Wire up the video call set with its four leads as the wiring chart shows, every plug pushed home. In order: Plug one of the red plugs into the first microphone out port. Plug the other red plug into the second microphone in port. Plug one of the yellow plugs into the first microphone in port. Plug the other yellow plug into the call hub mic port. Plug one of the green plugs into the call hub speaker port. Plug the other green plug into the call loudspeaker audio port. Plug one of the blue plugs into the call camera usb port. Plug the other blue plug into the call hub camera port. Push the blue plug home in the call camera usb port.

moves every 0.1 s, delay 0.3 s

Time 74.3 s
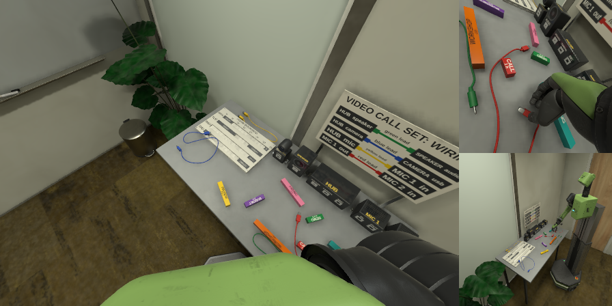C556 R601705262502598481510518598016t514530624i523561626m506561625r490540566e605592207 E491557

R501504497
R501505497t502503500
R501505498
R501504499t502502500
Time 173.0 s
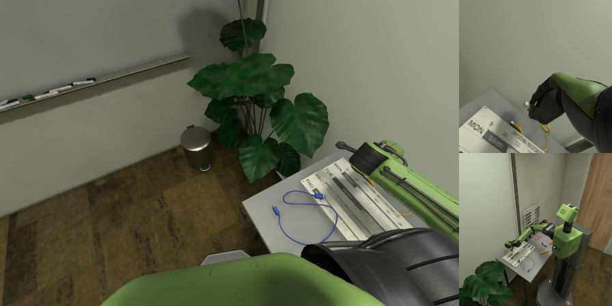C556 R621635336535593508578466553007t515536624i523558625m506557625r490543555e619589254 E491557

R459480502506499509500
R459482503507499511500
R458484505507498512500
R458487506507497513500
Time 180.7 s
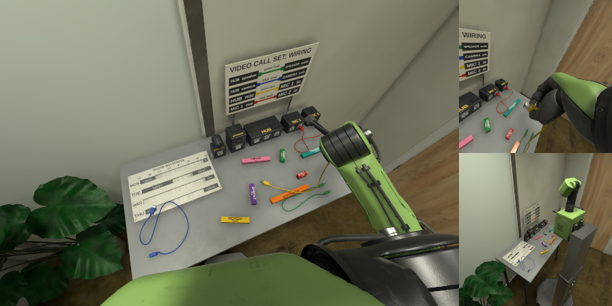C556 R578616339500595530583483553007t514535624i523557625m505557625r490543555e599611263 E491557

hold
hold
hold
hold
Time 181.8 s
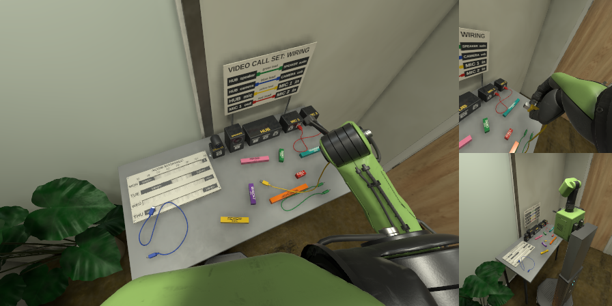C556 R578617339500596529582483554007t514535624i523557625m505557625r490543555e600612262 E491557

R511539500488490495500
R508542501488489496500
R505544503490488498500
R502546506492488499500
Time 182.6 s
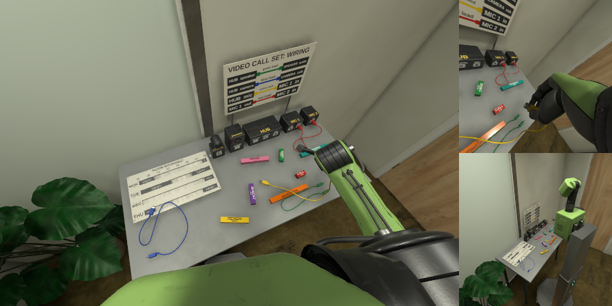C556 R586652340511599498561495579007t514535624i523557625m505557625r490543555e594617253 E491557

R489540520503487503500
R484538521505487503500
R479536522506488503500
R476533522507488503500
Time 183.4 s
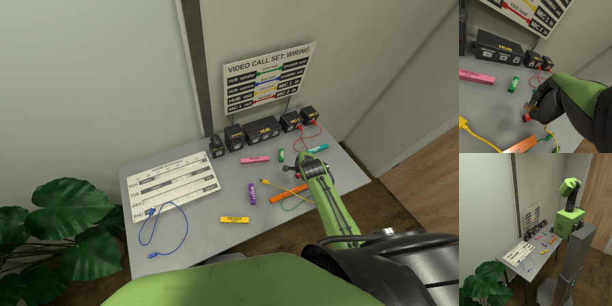C556 R574687356503600508528492596007t514535624i523557625m505557625r490543555e574627257 E491557

R482526510506494501500
R493519504
R499513501
R500509500500500500500
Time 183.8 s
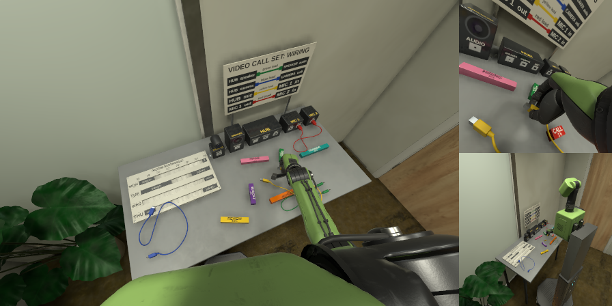C556 R562701363499598518513482597007t514535624i523557625m505557625r490543555e564629264 E491557

R500505500
R500503500
hold
hold
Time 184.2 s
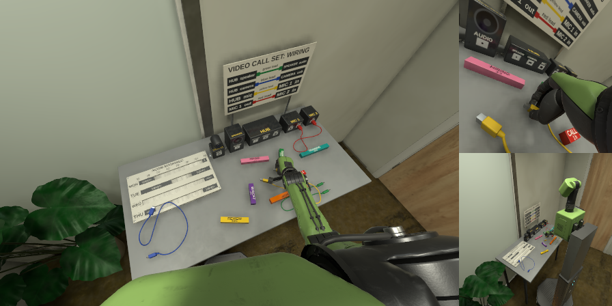C556 R562706364499598520512481597007t514535624i523557625m505557625r490543555e563629266 E491557

hold
hold
hold
R501500499
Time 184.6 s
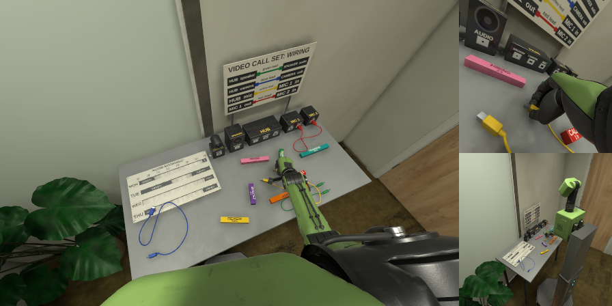C556 R562707364499598519513481597007t514535624i523557625m505557625r490543555e562629267 E491557

hold
hold
hold
Rt501510497i499495499m500495498
Rt500501500i500499500m500499500
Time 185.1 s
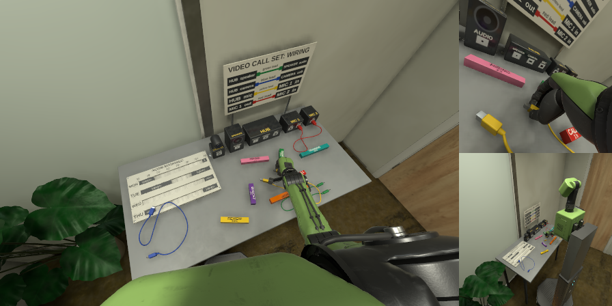C556 R562707364499598519513481597007t514535624i523557625m505557625r490543555e563629266 E491557

R500499500t500499500i500501500m500502500
Rt500498500i500503500m500503500
R500500500t500497500i500504500m500503500
Rm500502500
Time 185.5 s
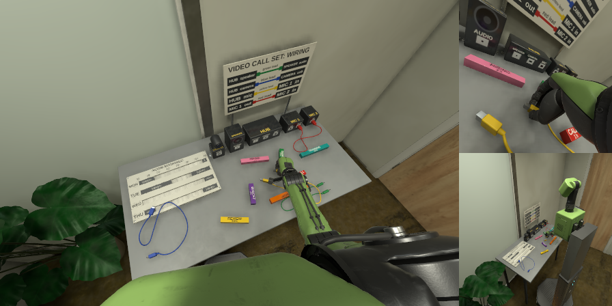C556 R562707364499598519513481597009t514534624i523558625m505558626r490543555e563629266 E491557

Rt500499500m500503500r500500501
Rt501500500r500499505
Rt501500500m501502500
Ri500501500r500499505
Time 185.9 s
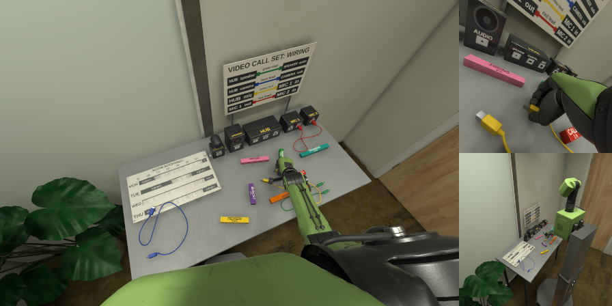C556 R562707364499598519513481597015t514531624i523562625m505561626r490543555e563629266 E491557

R500499500r500499505
R500498500r500499505
R500494500
R500489500r500499502
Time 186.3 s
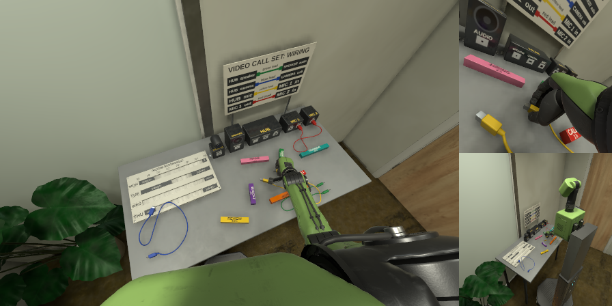C556 R562707364499598520513481597017t514531624i523562625m506563626r490541562e563629266 E491557

R503486499
R508485498500501499500
R511486498500501499500
R510489499501501499500
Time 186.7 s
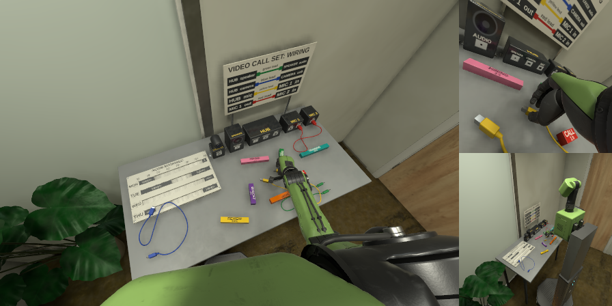C556 R563703364499598520513481597017t514531624i523563625m506563626r490540566e564629264 E491557

R507494499
R505497499
hold
hold
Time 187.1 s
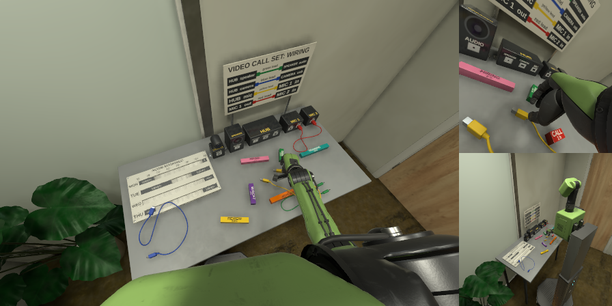C556 R567698363501598520514480597017t514531624i523563625m506563626r490540566e568629261 E491557

R500500500500500500500
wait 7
R504487483500501501500t501501500i500499500m500499500
R508475466499503502500
R509473456498503502500
R509476454496503501500
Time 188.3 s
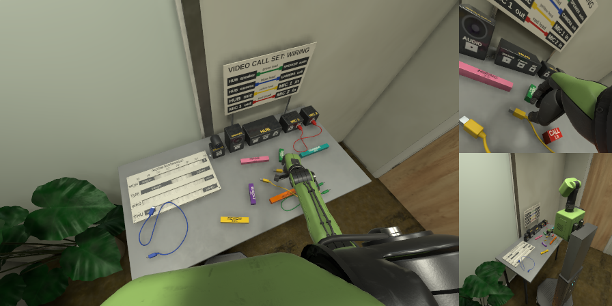C556 R568697362501598521514480597017t514531624i523563625m506563626r490540566e571629257 E491557

R509481454494503500500
R508484454493504500500
R508486453491505500500
R509487452490505499500
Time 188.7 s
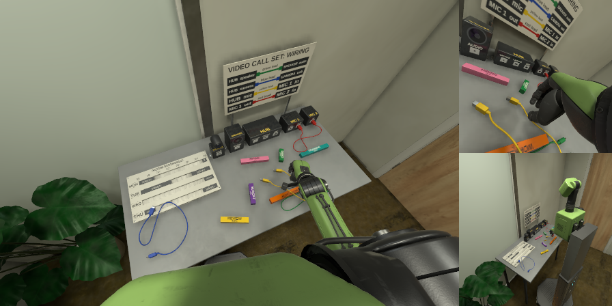C556 R572686344500599516519484597015t515532624i523562625m506562626r490540566e583624240 E491557

R509488451490507499500
R508490455490508499500
R505495472493505499500
R501499490
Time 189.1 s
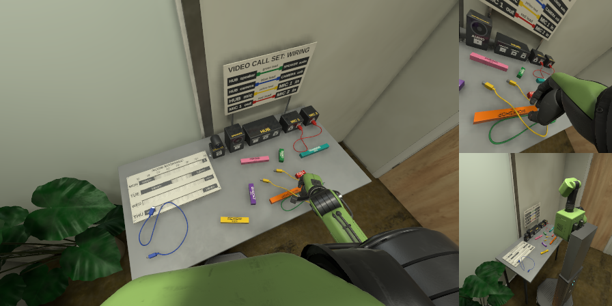C556 R577680323502600503526496596015t515532624i523562625m506562626r490540566e595614228 E491557

hold
hold
hold
hold
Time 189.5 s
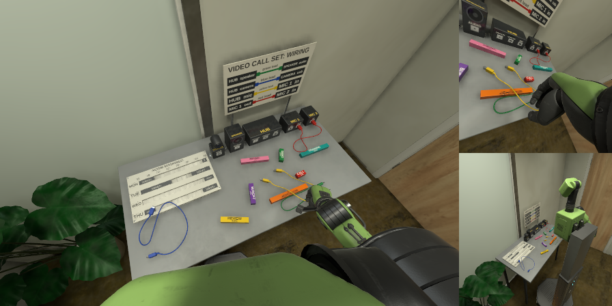C556 R579677313503600496532503595015t515532624i523562625m506562626r490540566e598610225 E491557

B500500501
B500500505
B500500511
B500500517
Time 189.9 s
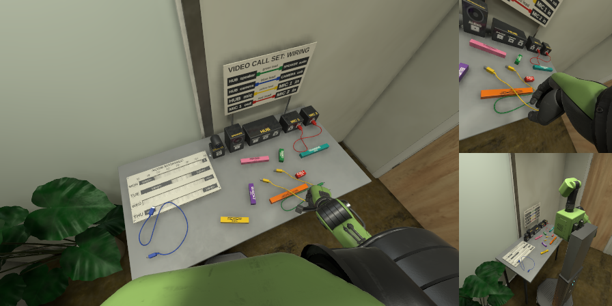C556 R579678313503600495532503595015t515532624i523562625m506562626r490540566e598610225 E491557

B500500523
R499500500 B500500529
B500500535
B500500540
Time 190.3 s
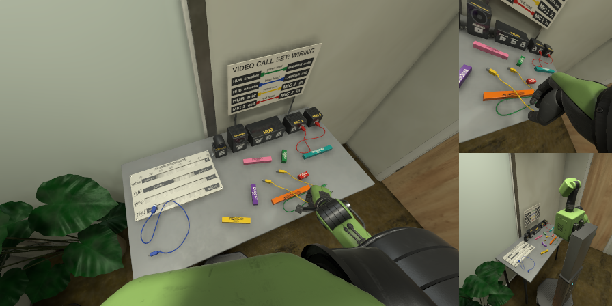C556 R579678313503600496532503595015t515532624i523562625m506562626r490540566e598610226 E491557

B500500545
B500500550
B500500555
R499500501 B500500559
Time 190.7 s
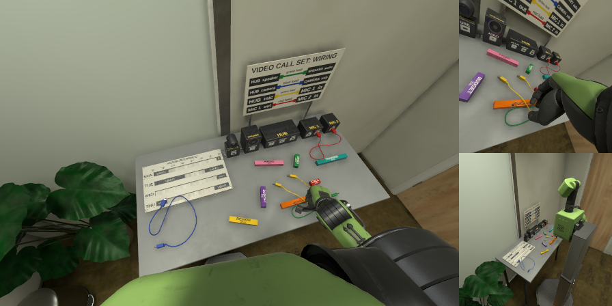C556 R578678313503600495532503595015t515532624i523562625m506562626r490540566e598611226 E491557

B500500563
B500500567
B500500570
B500500573
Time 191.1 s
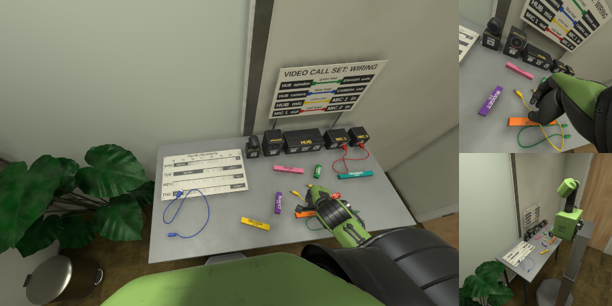C556 R578678313503600495532503595015t515532624i523562625m506562626r490540566e598611227 E491557

B500500577
B500500579
B500500582
B500500582
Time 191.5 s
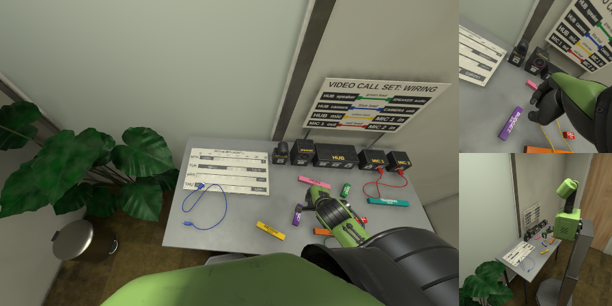C556 R578678313503600495532504595015t515532624i523562625m506562626r490540566e597611228 E491557

B500500584
B500500585
B500500586
B500500587
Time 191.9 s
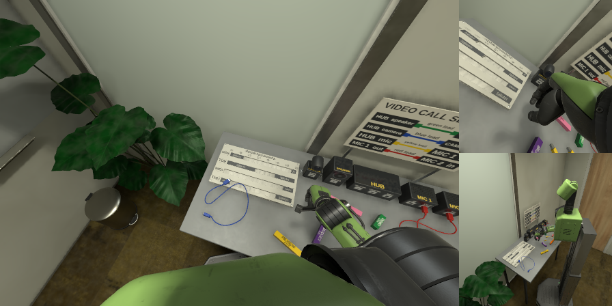C556 R578678313503600495532504595015t515532624i523562625m506562626r490540566e597611228 E491557

B500500586
B500500585
B500500584
B500500582
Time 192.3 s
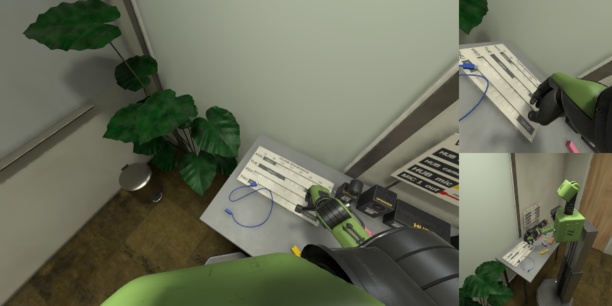C556 R578678313503600495532504595015t515532624i523562625m506562626r490540566e597611228 E491557

B500500580
B500500578
B500500576
B500500572
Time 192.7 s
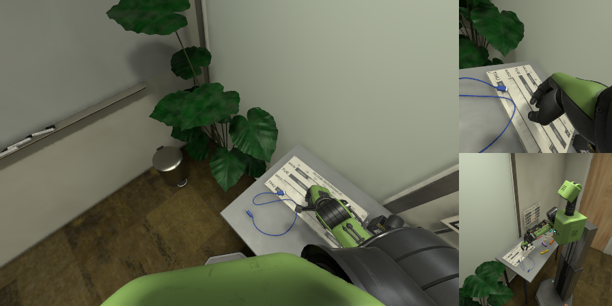C556 R578678313503600495532504595015t515532624i523562625m506562626r490540566e598611227 E491557

B500500568
B500500564
B500500560
B500500556
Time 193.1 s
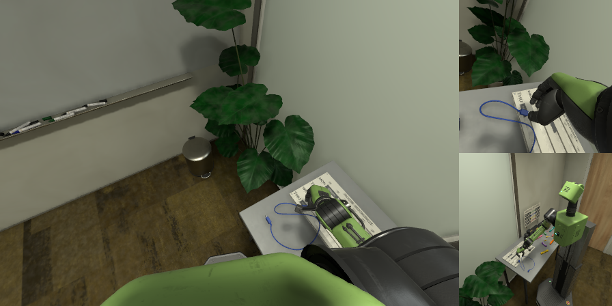C556 R578678313503600495532504595015t515532624i523562625m506562626r490540566e598611227 E491557

B500500551
B500500547
B500500542
B500500537
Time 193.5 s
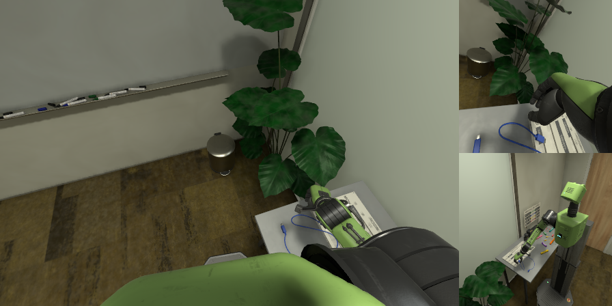C556 R578678313503600495532504595015t515532624i523562625m506562626r490540566e598611227 E491557

B500500530
R501500499 B500500525
B500500519
B500500514
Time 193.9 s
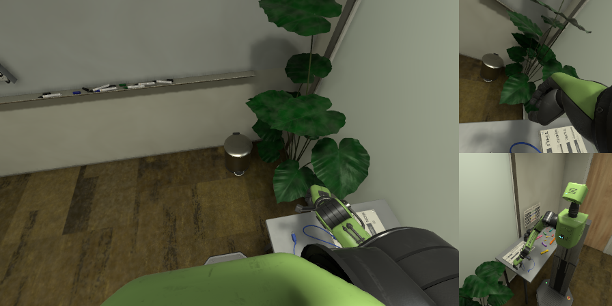C556 R578678313503600495532504595015t515532624i523562625m506562626r490540566e598611226 E491557

B500500508
B498500503
B490500500
R500499499 B477500499
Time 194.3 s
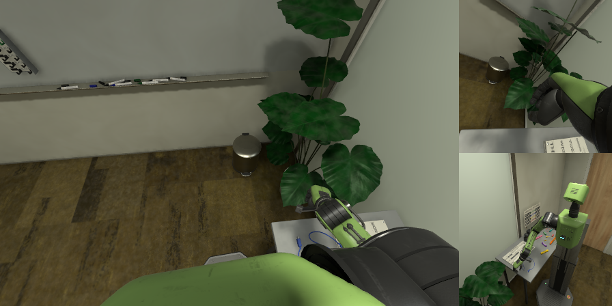C556 R578678313503600495532504595015t515532624i523562625m506562626r490540566e598611225 E491557

B463500499
B452500499
B444500500
B440500500
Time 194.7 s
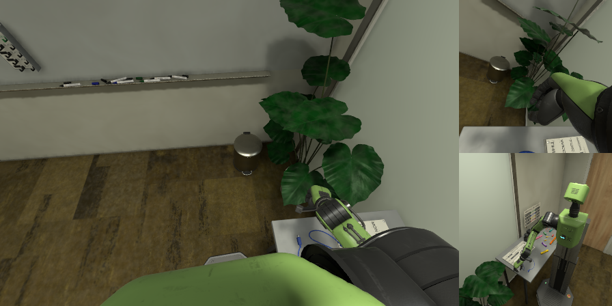C557 R579678312503600495532504595015t515532624i523562625m506562626r490540566e599610220 E491557

B438500500
B440500500
B447500500
B455500500
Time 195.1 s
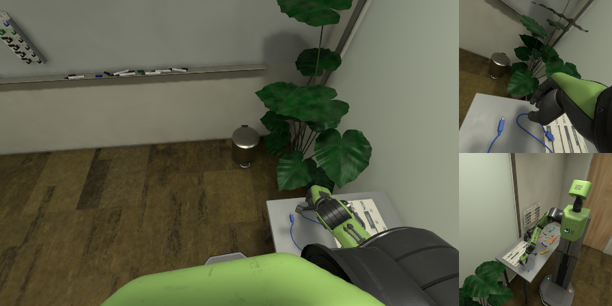C556 R578678312503600495532503595015t515532624i523562625m506562626r490540566e599610221 E491557

B467500500
B480500500
B492500499
B499500494
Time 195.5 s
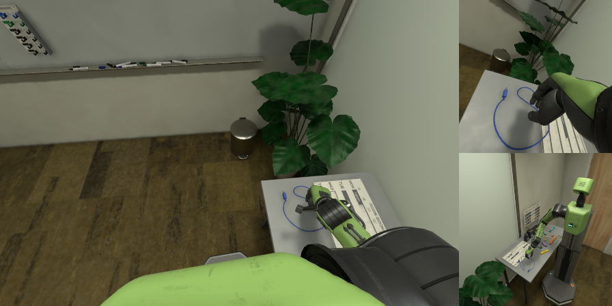C556 R578677313503600496532503595015t515532624i523562625m506562626r490540566e598610225 E491557

B501500486
B501500476
B500500468
R501500498 B500500460
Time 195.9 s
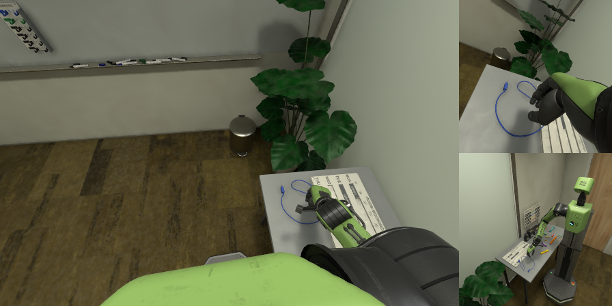C557 R579678312503600495532503595015t515532624i523562625m506562626r490540566e598610224 E491557

R501500499 B500500452
B500500445
B500500439
B500500434
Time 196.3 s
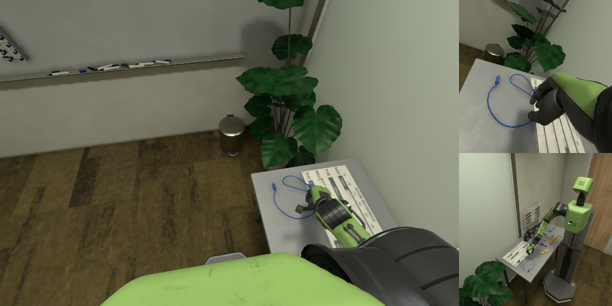C556 R579678313503600496532503595015t515532624i523562625m506562626r490540566e598610223 E491557

R500499499500501500500 B500500429
B500500425
R500500500 B500500421
B500500419
